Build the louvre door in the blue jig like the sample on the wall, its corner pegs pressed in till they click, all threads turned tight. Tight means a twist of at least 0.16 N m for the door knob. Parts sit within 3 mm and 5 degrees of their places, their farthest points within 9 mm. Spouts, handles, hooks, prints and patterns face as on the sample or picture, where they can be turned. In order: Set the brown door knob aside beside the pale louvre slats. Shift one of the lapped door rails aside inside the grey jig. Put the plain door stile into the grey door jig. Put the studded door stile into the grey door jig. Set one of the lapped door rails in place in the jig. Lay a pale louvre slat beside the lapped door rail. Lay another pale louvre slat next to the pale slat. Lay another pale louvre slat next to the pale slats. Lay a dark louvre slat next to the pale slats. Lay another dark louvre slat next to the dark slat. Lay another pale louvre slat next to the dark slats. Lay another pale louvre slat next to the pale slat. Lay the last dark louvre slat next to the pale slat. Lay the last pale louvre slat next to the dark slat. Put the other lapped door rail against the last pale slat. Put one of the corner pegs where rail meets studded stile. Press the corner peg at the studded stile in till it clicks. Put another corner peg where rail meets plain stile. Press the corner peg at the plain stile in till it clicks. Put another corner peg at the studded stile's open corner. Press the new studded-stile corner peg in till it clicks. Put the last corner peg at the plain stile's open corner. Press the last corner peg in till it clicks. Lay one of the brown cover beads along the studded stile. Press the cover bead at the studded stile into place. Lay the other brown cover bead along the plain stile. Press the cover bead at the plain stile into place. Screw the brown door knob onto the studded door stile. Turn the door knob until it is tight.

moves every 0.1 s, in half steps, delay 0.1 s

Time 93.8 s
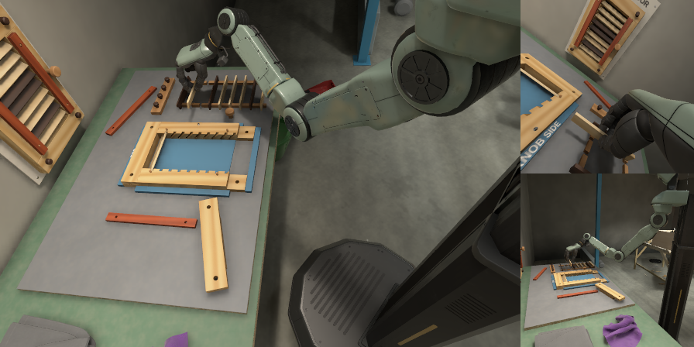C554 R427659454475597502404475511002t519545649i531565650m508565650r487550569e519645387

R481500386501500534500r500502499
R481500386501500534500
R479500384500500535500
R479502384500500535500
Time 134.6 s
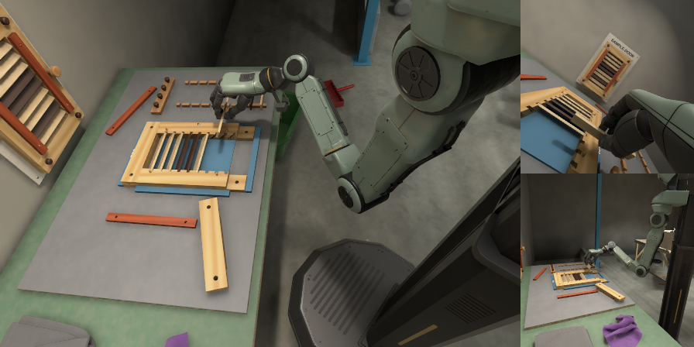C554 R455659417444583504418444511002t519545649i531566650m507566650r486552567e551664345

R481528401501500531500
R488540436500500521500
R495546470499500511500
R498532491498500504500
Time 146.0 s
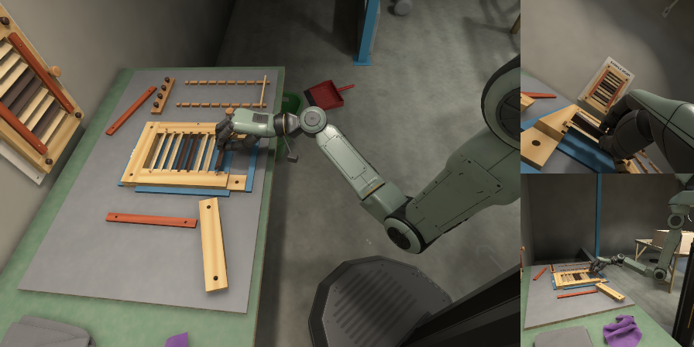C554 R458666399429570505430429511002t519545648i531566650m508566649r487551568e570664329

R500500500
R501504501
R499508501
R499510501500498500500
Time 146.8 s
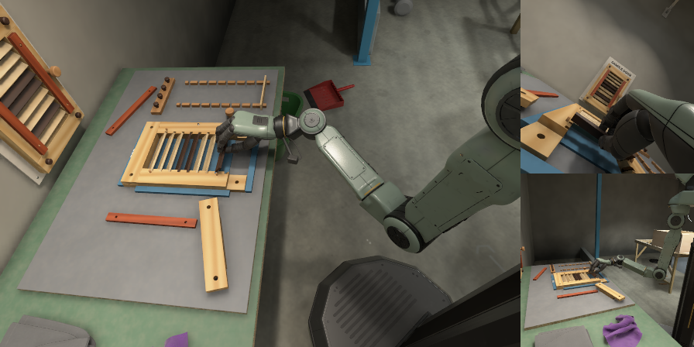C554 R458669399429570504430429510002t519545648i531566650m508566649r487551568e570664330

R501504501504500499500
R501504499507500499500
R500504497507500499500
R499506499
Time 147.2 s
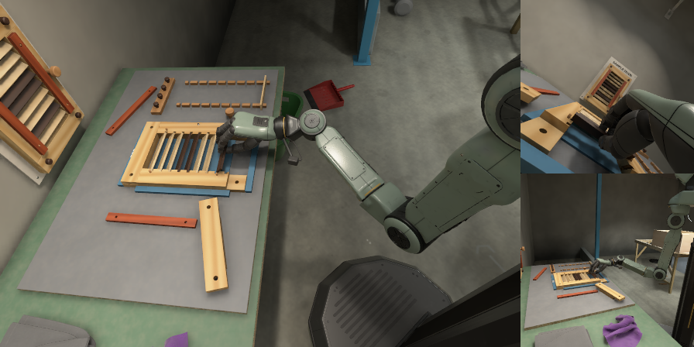C554 R458670399429571507430429507002t519545648i531566650m508566649r487551568e570664329

R497508500501500501500
R493510501501500504500
R489514499501500507500
R487514501501500507500
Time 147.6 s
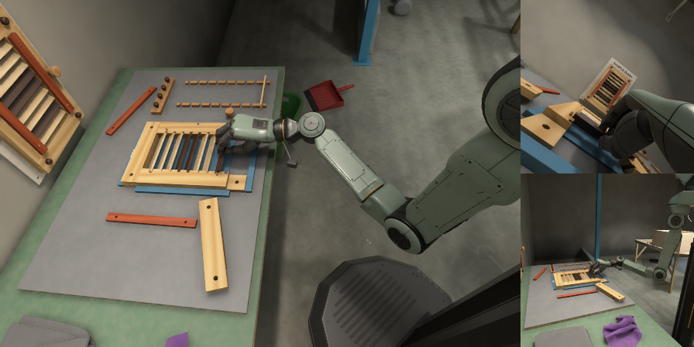C554 R456672399427568508432427507002t519545648i531566650m508566649r487551568e570664329

R487514501t500509498r500501499
R487512501
hold
hold
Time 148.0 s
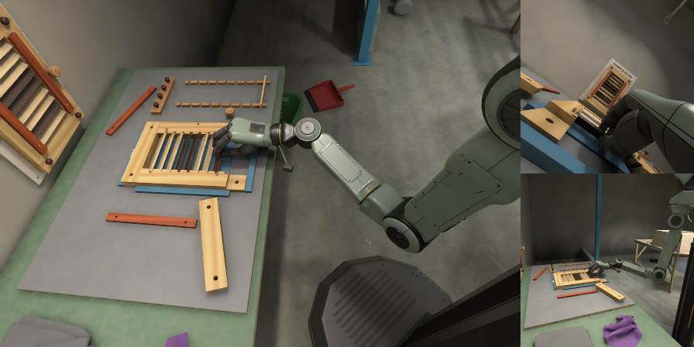C554 R454674399426567508433426507002t519545648i531566650m508566649r487552567e569664330

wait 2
Rt500508498m500497499
R501498501t500503499i500498499m500499499
R501496501t500499500i500501500m500500499
R501496499m500501500
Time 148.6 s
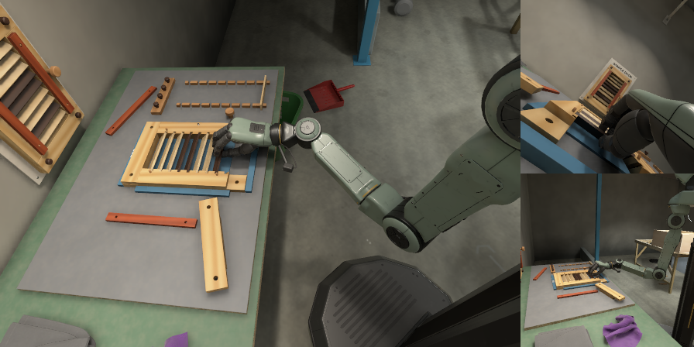C554 R454674399426567508433426507003t519544649i531566650m508567649r487552567e569664330

R501496499t500499500i500501500
R503490500i500501500m500501500
R508472500t500498500i500503500m500503500
R515454502t500497499i500504500m500504500
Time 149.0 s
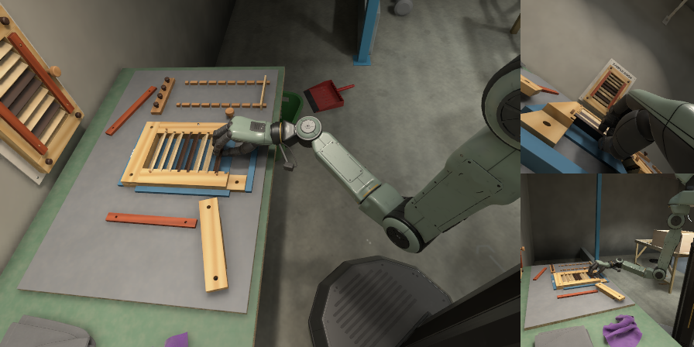C554 R455671399426567508433426507009t519540649i531568650m508568649r487552567e569664329

R528442526500500492500
R538444557498500480500t500500499i500502500m500502500r500499504
R542462586496500471500i500501500r500497507
R540484601495500467500m500501500r500497508
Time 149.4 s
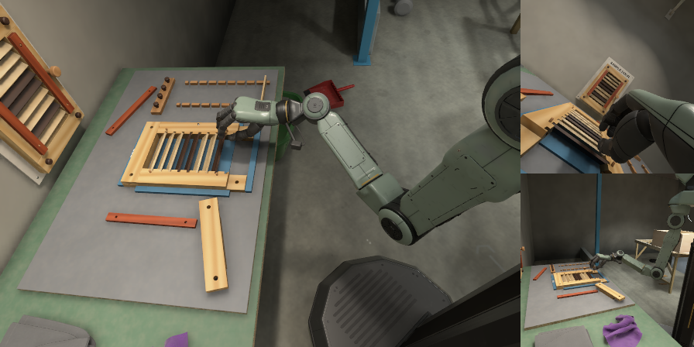C554 R463661410435576507424435507012t519540648i531571650m508571650r487550571e565662339

R538496608496502466500t501500501r500498508
R535498608498502464500
R535498605496500463500
R535498605496500463500r500500502
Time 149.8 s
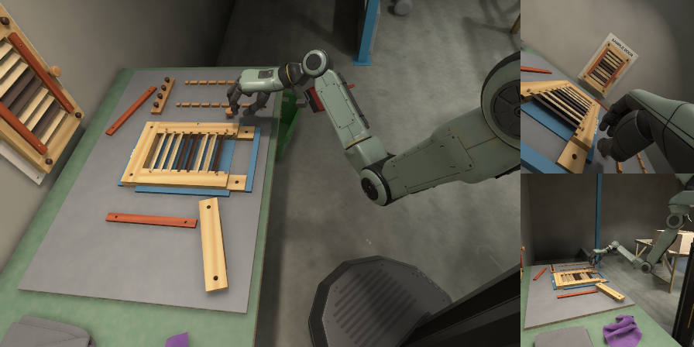C554 R472661434457590504410457509013t520540649i531572650m508572650r487548578e558654361

R535500608498502464500
R534502607498502464500
R533506599498502467500
R529514587497500470500
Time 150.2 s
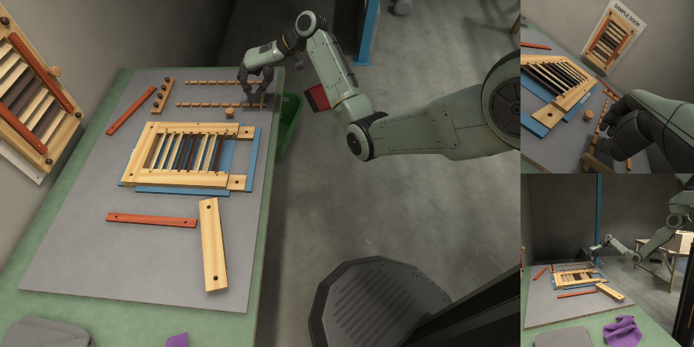C554 R481662457482598501402482511013t520540649i531572650m508572650r487548580e552639382

R522534566500500476500
R513548545502500485500
R506554522502502493500
R501546504
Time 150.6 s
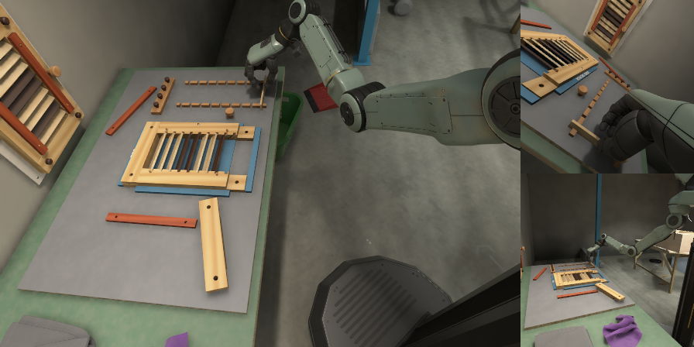C554 R485671468495600500401495511013t520540649i531572650m508572650r487548580e549631390

R500528497
R499510499
hold
hold
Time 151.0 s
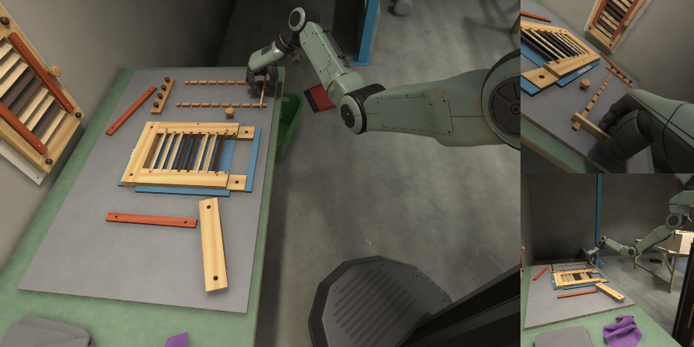C554 R485675467495600501401495512013t520540649i531572650m508572650r487548580e550632389

Rt500503500i500499500m500499500
Rt500506500i500495500m500496500
hold
Rt500506500i500495500m500495500
Ri500495500m500495500
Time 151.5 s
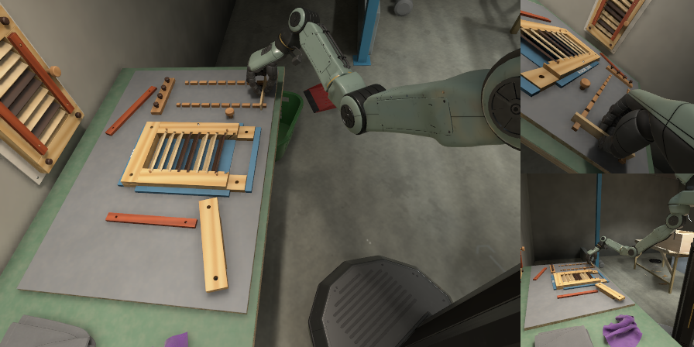C554 R485675467495600501401495512005t520545649i531568650m508569650r487548580e550632389

Rt500500499i499500500m500498500
Rt500505498i499498499m500499499r500500499
Rt501510496i499497498m500498498r500500497
R500496500t501513496i499495498m500497498r500500496
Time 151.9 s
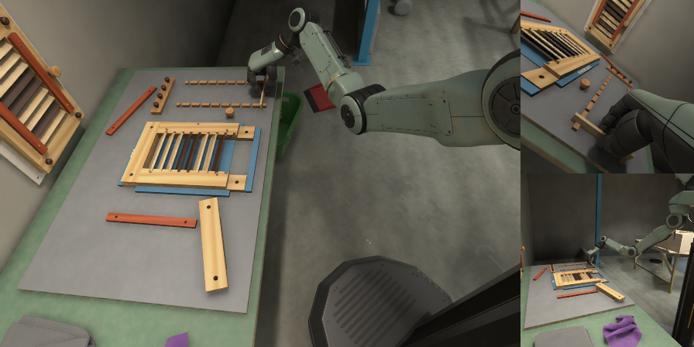C554 R485675467495600501401495512003t520545649i531567650m508567650r487548579e550632389

R500474500
R499450496r500500496
R493440471500500508500t501510497m499496498
R487442444502500517500r500500497
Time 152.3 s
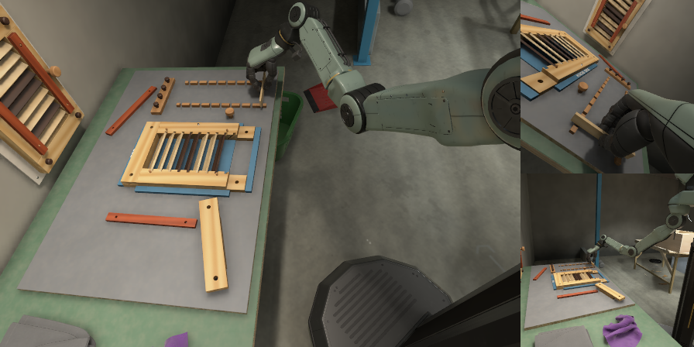C554 R484668466494600501401493512002t520546648i531567650m508568650r487548574e550633388

R482460420502500523500r500501497
R477478402500500530500
R473494392500500533500m500496498r500501497
R472498385498498534500
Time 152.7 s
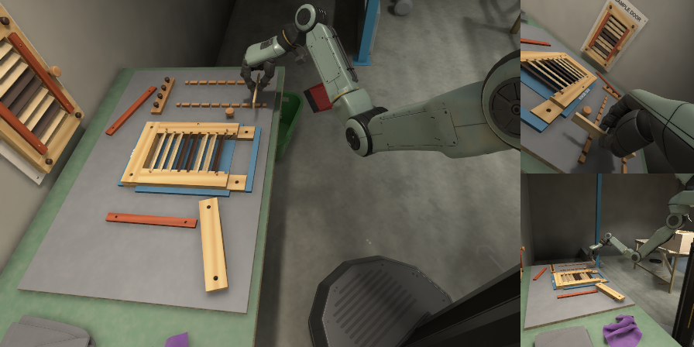C554 R479660448475597503404475512002t520546649i531567650m508567649r487549571e555647372

R472500385500498535500r500501497
R474502387500500535500
R472502385500500535500
R471502387500500535500r500502499
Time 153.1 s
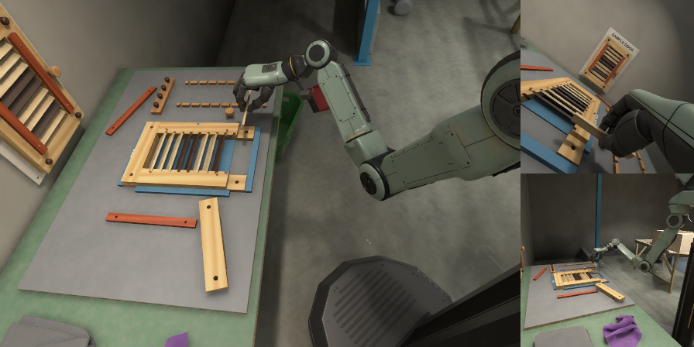C554 R473659424451587504413451511002t520546649i531567650m508567649r487550568e562659349

R471512389501500534500
R473526395500500533500
R483538424500500524500
R491546460499500514500
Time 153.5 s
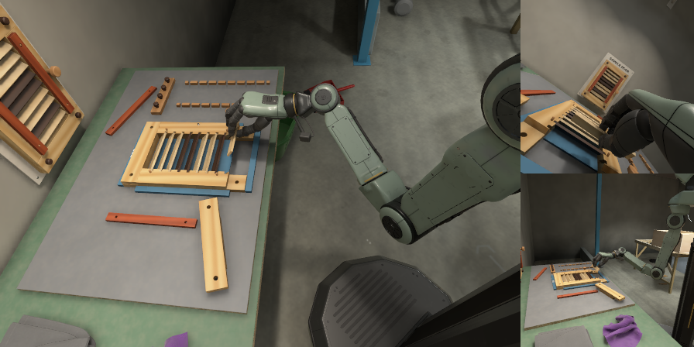C554 R466662401432573505427432511002t520546649i531567650m508567649r487552567e571664328

R496536487
R499516499
hold
hold
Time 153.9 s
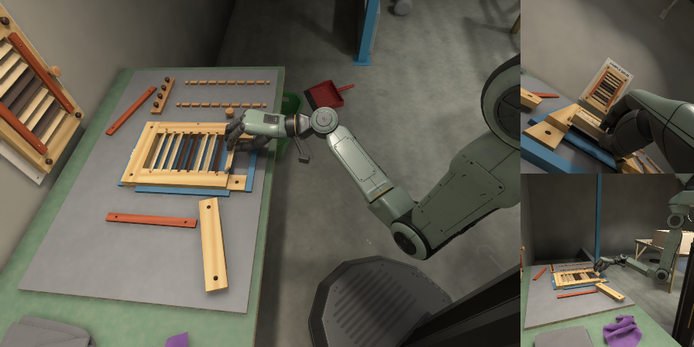C554 R465667398429571505430429511002t520546649i531567650m508567649r487552567e573664326

R501508499499500501500
R500514500497500503500
R500512503
hold
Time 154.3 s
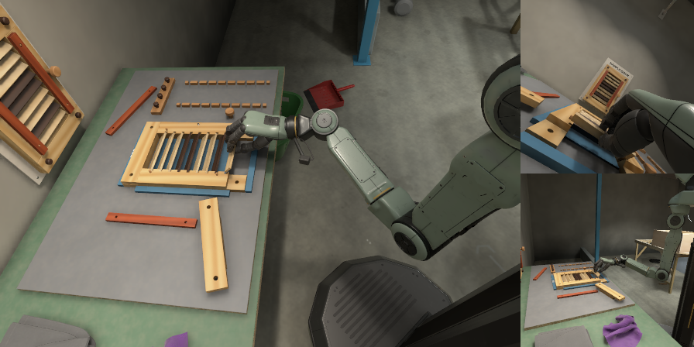C554 R465669398429570504431429512002t520546649i531567650m508567649r487552567e573664325

R501502501503500500500
R501504499506500500500
R500506497507500499500
R500506497507500499500
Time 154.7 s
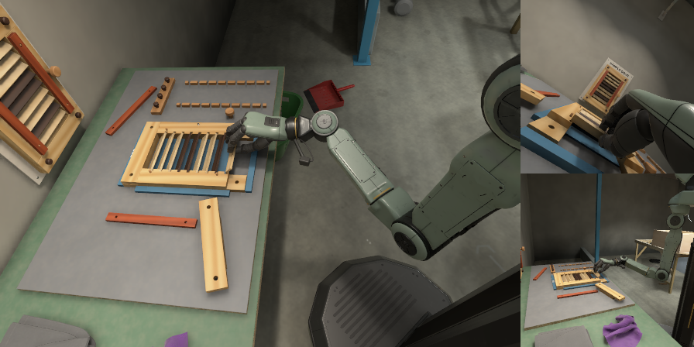C554 R465670398428570506431428510002t520546648i531567650m508567649r487552567e573664325

R499506499504500502500
R494510500501500504500
R489514499500500506500
R487514501501500507500
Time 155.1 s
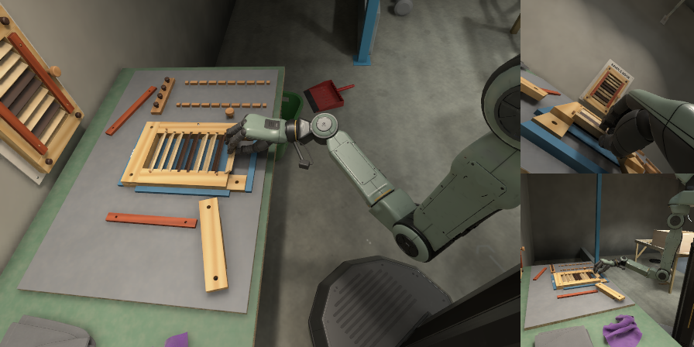C554 R464671398427568508432427508002t520547648i531567650m508567649r487552567e573664325

R487514501
R487512501
R491508502
hold
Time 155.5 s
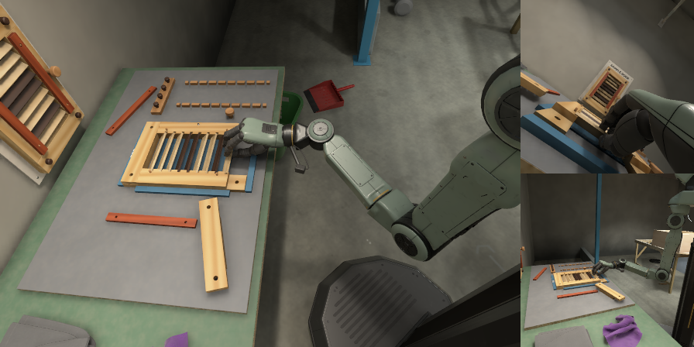C554 R461674398425566508434425508002t520547648i531567650m508567649r487552567e573664326

R500500500
hold
Rt500507498i499496499m500497499
R500498500t500502500i500499500m500499500
R500496500t500499500i500501500m500501500
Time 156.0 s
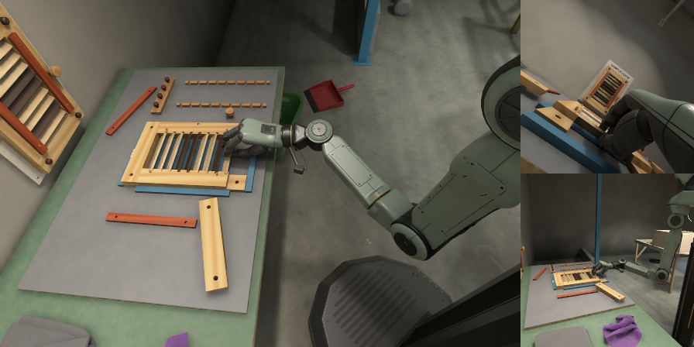C554 R461674398425566508434425508003t519546649i530567650m508568650r487552567e573664325

R503496500
R503496500i500501500m500501500
R501496499t500499500i500501500m500501500
R501492499t500497500i500503500m500503500
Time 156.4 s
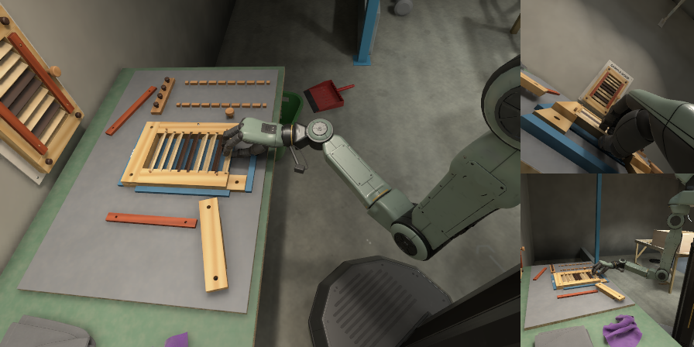C554 R462674398425566508434425508006t519544649i531569650m508569650r487552567e573664325

R507476499t500496500i500503500
R513460499t500497499m500501500
R516454499
R514460498i500501500r500499503
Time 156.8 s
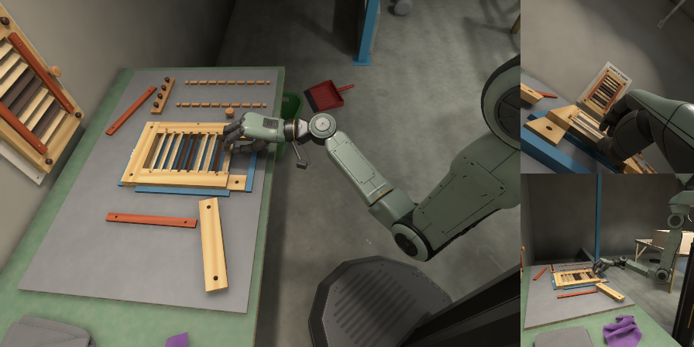C554 R464666398425566508434425508012t519540648i531571650m508571650r487552567e573664325

R509476498m500501500r500498506
Rr500499506
Rt500500501r500499507
Rr500499506
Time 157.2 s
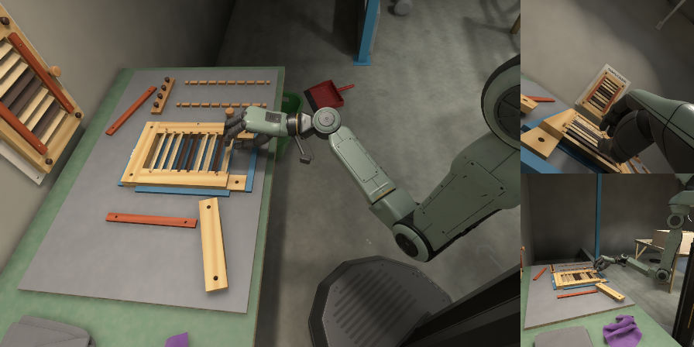C554 R465663398425566508434425508013t519540648i531572650m508572650r487550574e573664325

R499498499t500498500i500502499m500503500r500498505
R495488480500498494500t500494500i500506500m500506500r500499503
R491478457501494486500t500491500i500509500m500509500r500499502
R484476428500490476500t500489500i500511500m500511500
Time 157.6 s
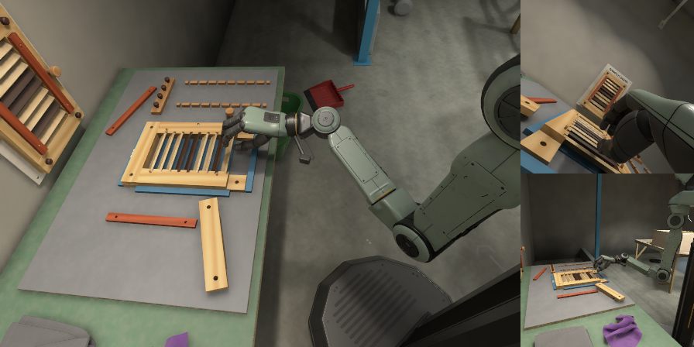C554 R464661393429570507430428506024t519535649i531578650m508578649r487549579e574664324

R480482405500488467500t500489500i500511500m500511500
R476488392502488463500t500489500i500511500m500511500
R476490390502486463500t500489500i500510500m500510500
R475492388502486463500
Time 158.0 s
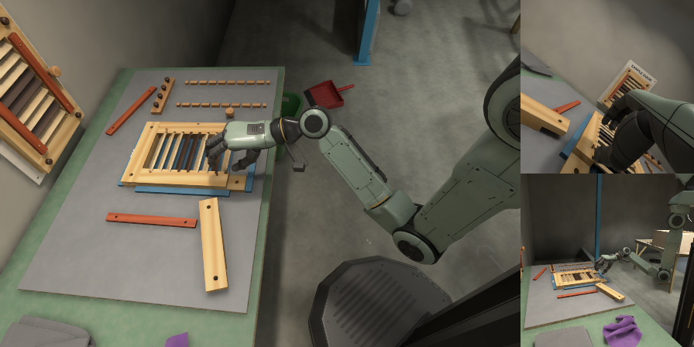C554 R460659370449586502414449499051t519522649i531591650m508591650r487548580e572664324

R476494387501486462500
R476494387501486462500
R475496388501486462500
R475504391500486465500
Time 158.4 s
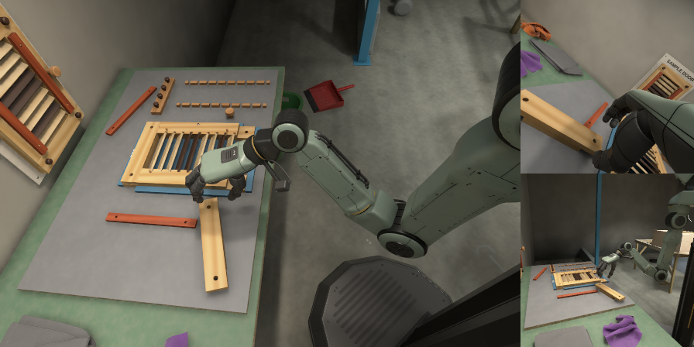C554 R456658345476597500403476489058t519517649i531594650m508595650r487548580e560663327

R476516401500486467500
R484528431500490476500
R492534464499494487500
R498524486
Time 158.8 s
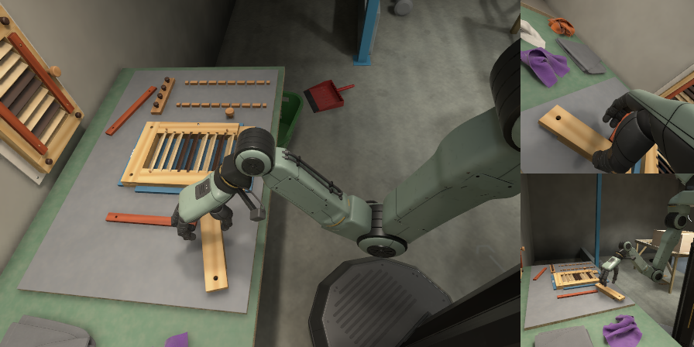C554 R453664330495600500402495482058t519517649i531594650m508595650r487548580e551661325

hold
hold
hold
R499520501
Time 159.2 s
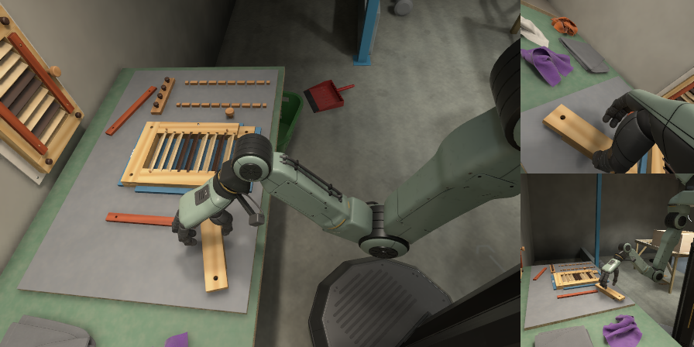C554 R453665329494600500402494482058t519517649i531594650m508595650r487548580e552661325

R499538501499498499500
R501542501
R500534500
R500520500
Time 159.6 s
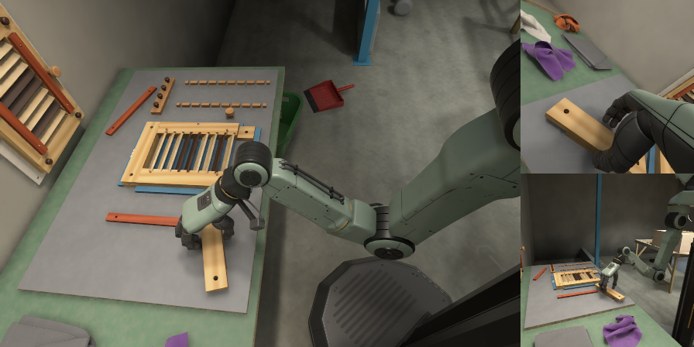C554 R453673329495600499402495481058t519517649i531594650m508595650r487548580e556662324

R500508500
hold
hold
Rt500503500i500499500m500499500
Rt500506500i500495500m500495500
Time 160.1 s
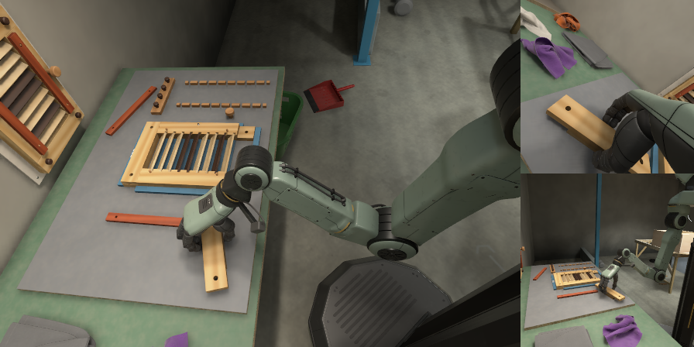C554 R453674329495600499402495481058t519518649i531594650m508595650r487548580e556662324

hold
Rt500505500i500495500m500495500
Rt500499500i500495500m500496500
Ri500501500m500499500
Rt501509498i500497499m500497499r500500499
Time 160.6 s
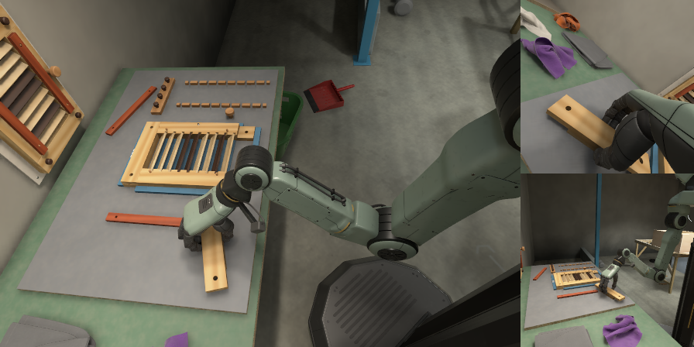C554 R453674329495600499402495481048t519521649i531588650m508589650r487548580e556662324

Rt502521496i499493499m500494498r500500496
R500496500t502527494i499488498m500489497
R500472500t502524495r500500496
R501446504t502524495i499486498m499487497r500500497
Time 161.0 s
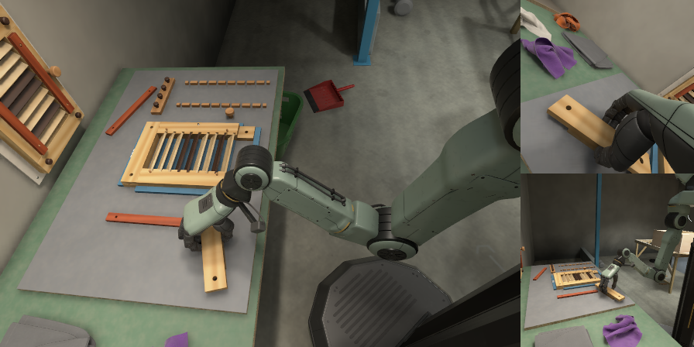C554 R453672329495600499402495481045t519525648i531588650m508589649r487548576e555662324

R506426522500502500500r500500497
R512418543500506500500r500500497
R519440575500510500500m500488496r500501497
R524470602497512500500
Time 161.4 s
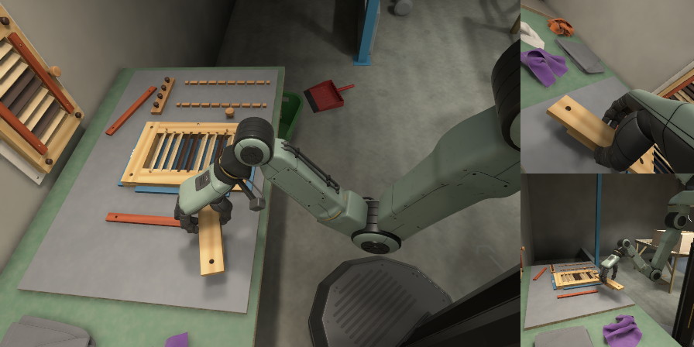C554 R455657339494600499401494485044t519524648i531588650m508588650r487549572e547660329

R526490616497514500500r500501497
R528498618499516499500
R528500615500516497500
R526498616500514500500r500501498
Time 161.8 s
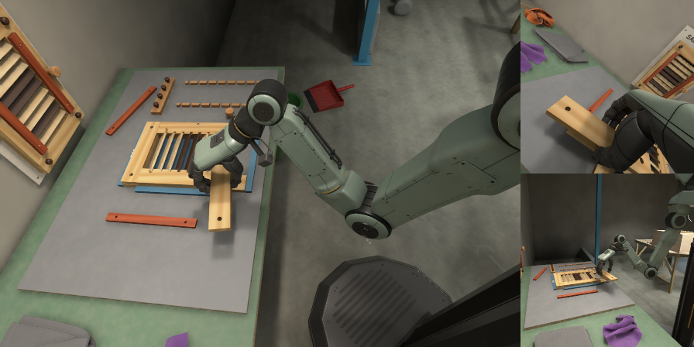C554 R461655364494600498400494497044t519524648i531587650m508587649r487550569e548659338

R526500616500514500500
R528504615500516500500
R527518608501514499500r500501499
R523534595501512499500
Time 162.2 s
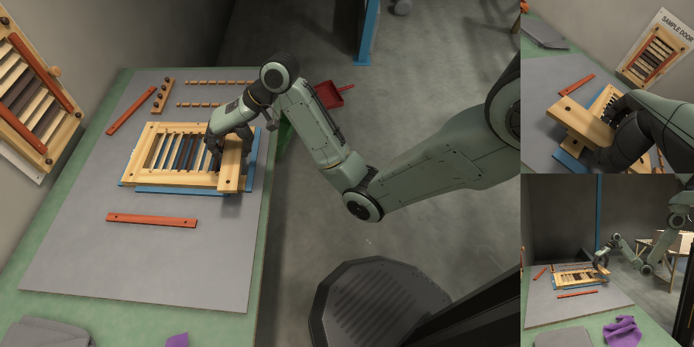C554 R467657389494600497400494507044t519524649i531587650m508587649r487551567e548657347

R512544559500508500500
R505548520
R500532500
hold
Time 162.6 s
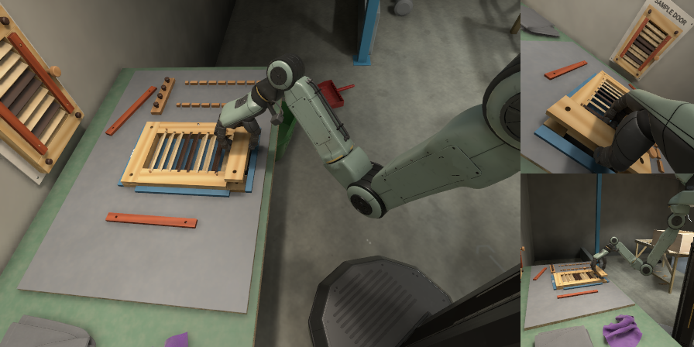C554 R469666397494600497401495511044t519524649i531587650m508587649r487551567e552657347

hold
R500498500
hold
R500498500499500499500
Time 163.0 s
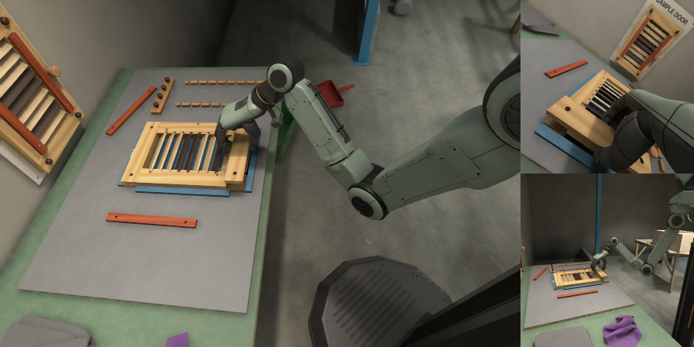C554 R469666397494600497401494511044t519524649i531587650m508587649r487551567e552658347

R500500500497500500500
R501508501497500500500
R501518501
R500520500
